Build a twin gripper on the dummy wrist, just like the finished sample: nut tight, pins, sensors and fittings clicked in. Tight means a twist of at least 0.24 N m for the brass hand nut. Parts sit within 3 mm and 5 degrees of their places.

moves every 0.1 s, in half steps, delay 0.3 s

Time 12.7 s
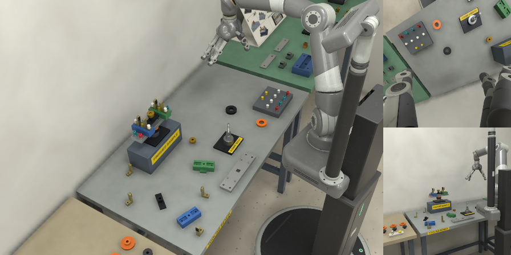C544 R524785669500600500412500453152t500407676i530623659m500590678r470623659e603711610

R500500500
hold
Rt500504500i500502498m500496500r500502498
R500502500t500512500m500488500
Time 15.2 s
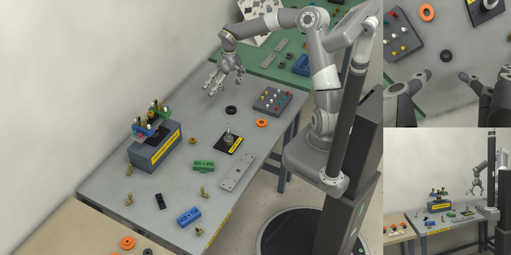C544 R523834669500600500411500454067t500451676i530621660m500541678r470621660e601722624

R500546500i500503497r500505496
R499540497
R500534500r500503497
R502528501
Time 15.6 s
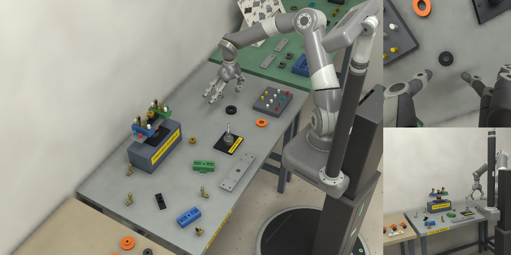C544 R523845669500600500411500454068t500453676i530621660m500544678r470622659e600727629

R500522500i500503497
R500516500
R500512500
R500508500i500503497
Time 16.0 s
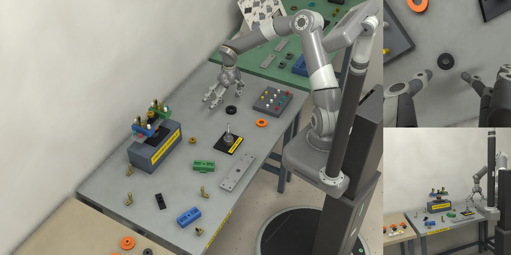C544 R523852669500600500411500454068t500453676i530620661m500544678r470625657e598730631

hold
Ri500503497
Ri500503497
Ri500503497
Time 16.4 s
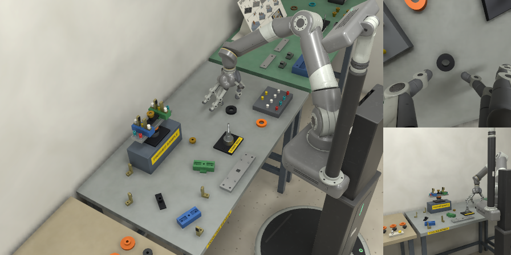C544 R523854669500600500411500454068t500453676i530618663m500544678r470625656e598731632

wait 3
R503510499i500506495
R504520495
R510530493
R512538492i500505496
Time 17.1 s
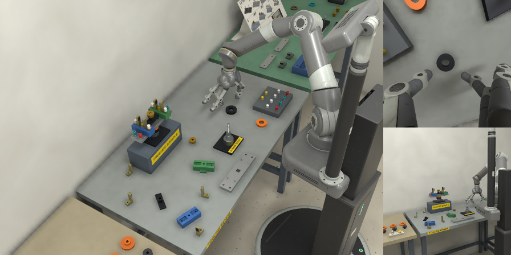C544 R523854669500600500411500454068t500453676i530616664m500544678r470625656e598731632

R510542493500498500500i500505496
R503540497t500504500i500506495m500496500
R500532500t500505500m500495500
R500522500t500505500m500495500
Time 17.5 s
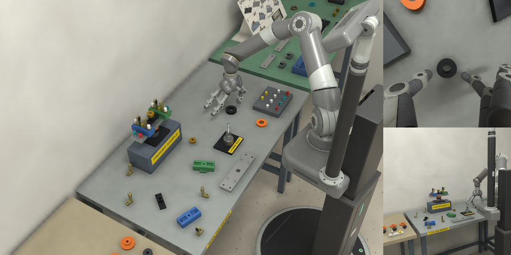C544 R525861667500600500411500454068t500453676i530620661m500544678r470625656e598733634

Rt500505500m500495500
Rt500505500m500495500
Rt500505500m500495500
Rt500505500m500495500
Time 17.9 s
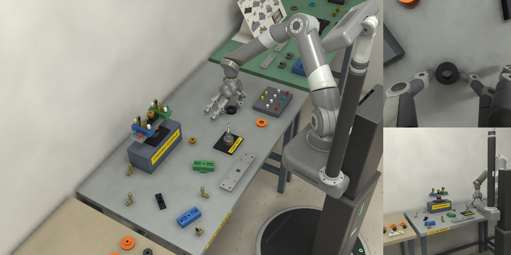C544 R525867667500600500412500453058t500457676i530623658m500539678r470625656e596736636

Rt500503499i500501499m500495499r500499501
R500502500t500508498i500498502m500486497r500494505
Rt500514497i500494505m500478494r500493506e503504503
Rt500515496i500491507m500477493r500493506
Rt500516496i500491507m500477493r500492506
R500498500t500516496i500494505m500476493r500492506
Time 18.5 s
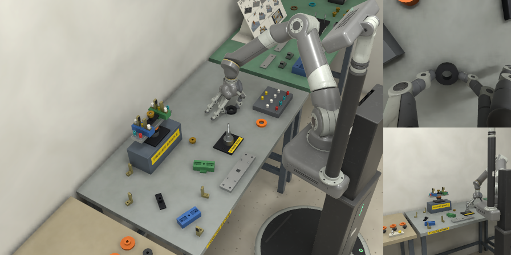C544 R525867667500600500412500453052t500461676i530622660m500536678r470622659e596736636

R501490498t500516496i500497502r500492506
R499476493r500492505
R497458477i500498501r500492505
R495444456i500497502m500475493r500492505
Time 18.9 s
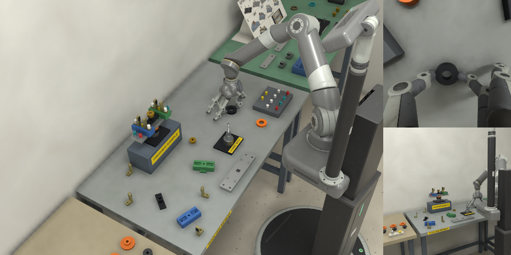C544 R525867667500600500412500453050t500462676i530610669m500535678r470613666e597736636

R494432434i500497502r500492504
R491424417i500497502e513442447
R489424406e513442440
R489426401r500496502e509444436
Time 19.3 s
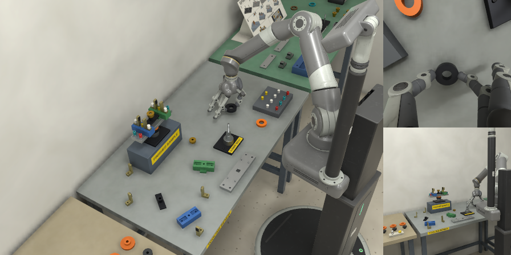C544 R525859662499600500412500453050t500462676i530607671m500535678r470605672e598730631

R489430397e508448433
R488436394
R489446397
R489456401
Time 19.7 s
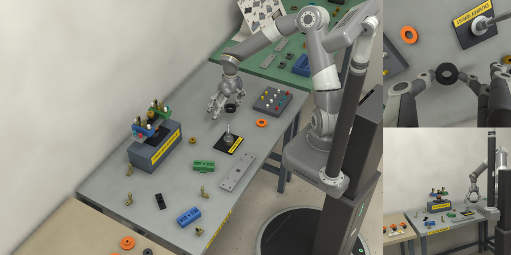C544 R522841639499600501412500453050t500462676i530605672m500535678r470597675e601713614

R491476413
R491494431
R493506457
R496512479
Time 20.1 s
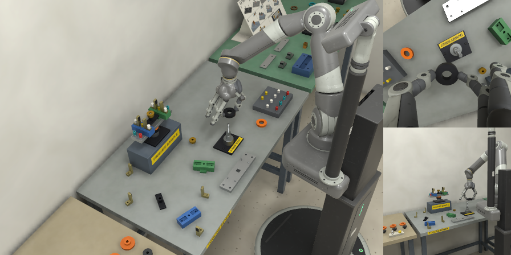C544 R520830620499600501412500453050t500462676i530605672m500535678r470595676e601707602

R499510493
hold
R500500500
hold
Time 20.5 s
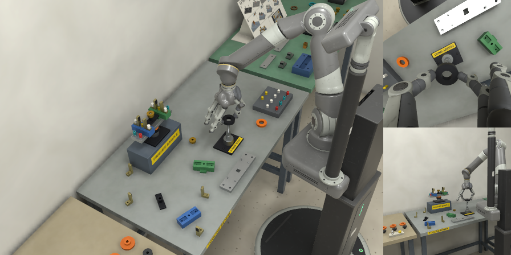C544 R519831609500600500412500453050t500462676i530605672m500535678r470595676e599705599

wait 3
R500502500498500499500
R500508500
R499514502498500499500
R498516499
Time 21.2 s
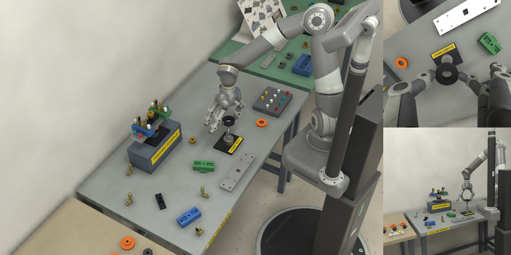C544 R519832609500600500412500453050t500462676i530605672m500535678r470595676e599706600

R498522499
R502528501
R502534501
R500538500
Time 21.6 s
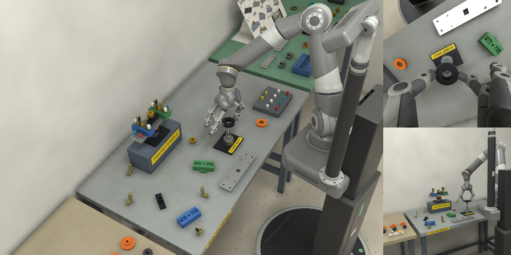C544 R518835609500600499412500453050t500462676i530605672m500535678r470595676e597708603

R499536497
R500532500
R500528500
R502524501e491514516
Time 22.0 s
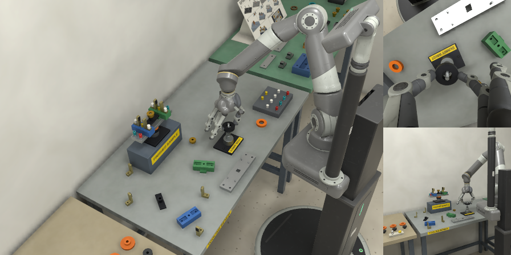C544 R518843609501600498412500453050t500462676i530605672m500535678r470595676e593711607

R500522500
R500522500
R501522498
R501520498
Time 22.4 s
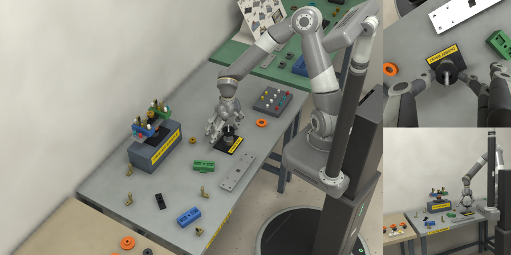C544 R518849609501600499412500453050t500462676i530605672m500535678r470595676e591713609

R500518500
R500516500
R500514500
R502510501
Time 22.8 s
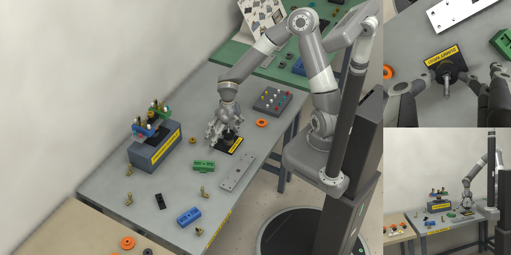C544 R518854609500600499412500453050t500462676i530605672m500535678r470595676e589715612

R502508501
R500504500
hold
R500500500
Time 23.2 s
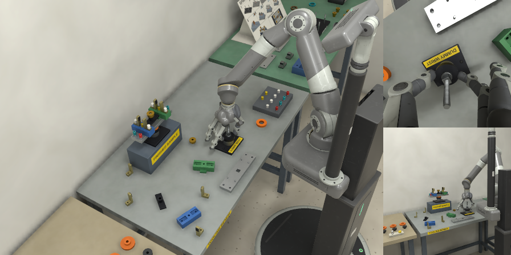C544 R519857609500600499412500453050t500462676i530605672m500535678r470595676e587717613

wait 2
Rt500512497m500481495r500499500
R500498500t500504499m500493499r500499500
Rt500499500m500501500r500501500
Rt500498500m500502500r500501500
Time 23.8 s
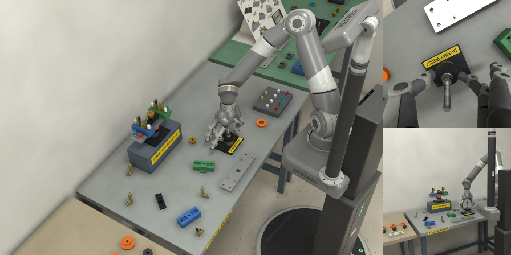C544 R518858609500600499412500453050t500461676i530605672m500535678r470595676e587717613

Rt500497500m500503500
Rt500496500m500503500
Rt500493500i500510493m500507500r500514492
Rt500495500i500515489m500506500r500517490
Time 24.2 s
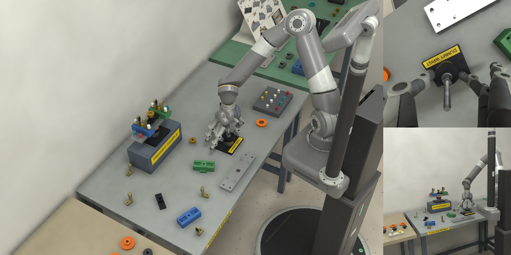C544 R519857609500600499412500453055t500459676i530605672m500537678r470596676e587717613

Rt500497500i500514489m500504500r500516490
Ri500510492r500516489
R500492500i500507494r500513490
R500480500t500501500i500505495m500499500r500510492
